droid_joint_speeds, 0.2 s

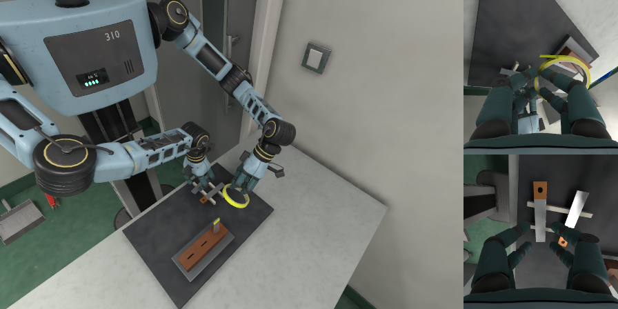R joints 70 -3 -108 84 71 -72 82, 338 96 64, 0 0 -100, 98 19 0, 30, tips 19 -23 131, 19 23 131, -19 23 131, -19 -23 131. L joints 37 32 -37 84 -106 92 -27, 484 141 138, -14 -47 -87, 56 -76 32, 0, tips 18 6 130, 19 -10 130, -19 -12 131, -19 5 130. Torso joints 848. Base. Camera 713 -178 730, -43 51 -75, 72 70 6

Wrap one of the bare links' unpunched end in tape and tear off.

[-0.15, -0.06, -0.08, -0.21, -0.08, 0.11, -0.05, 0.73, 0.000, 0.000, 0.000, 0.000, 0.000, 0.000, 0.000, 0.000, 0.000, 0.000, 0.000, 0.000, 0.00, 0.00, 0.00, 0.00, 0.00, 0.00, 0.00, 1.00, 0.000, 0.000, 0.000, 0.000, 0.005, -0.002, 0.000, 0.000, 0.000, 0.000, -0.005, 0.000, 0.000, 0.000, 0.000, 0.00]
